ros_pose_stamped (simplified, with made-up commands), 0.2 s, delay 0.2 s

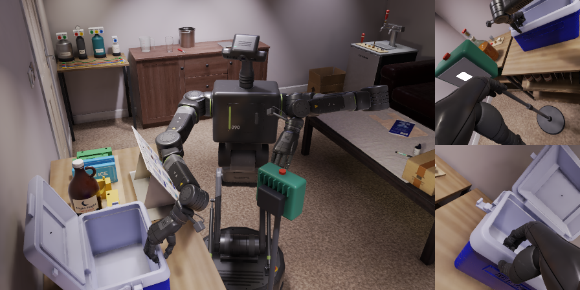R 685 -271 952, 4 -9 -100, 44 -89 10, 15, tips 15 32 123, 23 62 125, 6 62 125, -9 40 59, -21 39 54. L 355 121 1089, 0 0 -100, -88 48 0, 96, tips 15 12 123, 21 -106 124, 4 -106 125, -13 -107 122, -28 -104 102. Base. Camera 1500 -54 1817, -87 -4 -49, -5 100 0
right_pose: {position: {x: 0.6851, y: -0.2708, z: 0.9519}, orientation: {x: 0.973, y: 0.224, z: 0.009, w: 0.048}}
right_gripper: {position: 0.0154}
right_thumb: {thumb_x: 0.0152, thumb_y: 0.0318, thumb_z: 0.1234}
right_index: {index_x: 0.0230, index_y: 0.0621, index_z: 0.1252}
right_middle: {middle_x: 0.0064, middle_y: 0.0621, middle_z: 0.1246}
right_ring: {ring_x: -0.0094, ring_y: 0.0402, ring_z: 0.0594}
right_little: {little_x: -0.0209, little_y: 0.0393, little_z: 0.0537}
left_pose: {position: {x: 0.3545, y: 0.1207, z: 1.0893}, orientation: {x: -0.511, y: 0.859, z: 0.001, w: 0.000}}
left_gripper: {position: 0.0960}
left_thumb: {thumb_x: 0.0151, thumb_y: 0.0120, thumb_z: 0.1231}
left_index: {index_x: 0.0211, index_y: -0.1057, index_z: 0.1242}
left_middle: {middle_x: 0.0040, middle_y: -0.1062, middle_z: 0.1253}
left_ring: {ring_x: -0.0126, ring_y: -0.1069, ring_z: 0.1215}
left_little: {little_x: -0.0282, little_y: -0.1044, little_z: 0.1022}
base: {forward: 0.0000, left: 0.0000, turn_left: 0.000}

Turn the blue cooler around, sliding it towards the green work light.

right_pose: {position: {x: 0.6583, y: -0.2068, z: 0.9519}, orientation: {x: 0.950, y: 0.310, z: 0.012, w: 0.042}}
right_gripper: {position: 0.0002}
right_thumb: {thumb_x: 0.0160, thumb_y: 0.0473, thumb_z: 0.1183}
right_index: {index_x: 0.0220, index_y: 0.0491, index_z: 0.1212}
right_middle: {middle_x: 0.0062, middle_y: 0.0522, middle_z: 0.1206}
right_ring: {ring_x: -0.0100, ring_y: 0.0408, ring_z: 0.0572}
right_little: {little_x: -0.0209, little_y: 0.0403, little_z: 0.0520}
left_pose: {position: {x: 0.3544, y: 0.1222, z: 1.0892}, orientation: {x: -0.511, y: 0.859, z: 0.001, w: 0.000}}
left_index: {index_x: 0.0211, index_y: -0.1056, index_z: 0.1243}
base: {forward: -0.0001, left: 0.0001, turn_left: 0.001}
